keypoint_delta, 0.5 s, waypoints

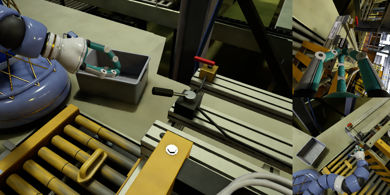R -80 350 475, 82 53 20, 57 -73 -38, 4, tips 0 -10 147, 9 5 147, -9 5 147. Camera 935, 1 69 72, 100 -2 0

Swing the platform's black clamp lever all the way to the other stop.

R573529442502498498497504502t500500501i500500500m500500500
